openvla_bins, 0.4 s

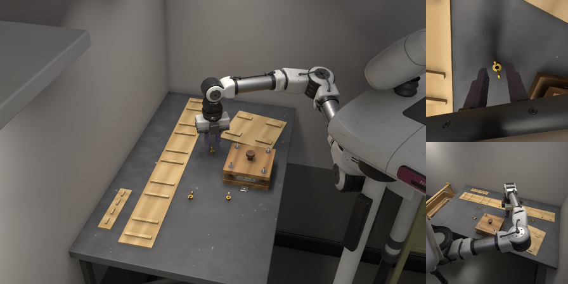R -2 11 1578, 0 80 60, 98 -11 16, 26. Base. Camera 987, 1 -80 -60

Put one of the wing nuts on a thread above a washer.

128 141 138 128 126 128 61 128 128 128
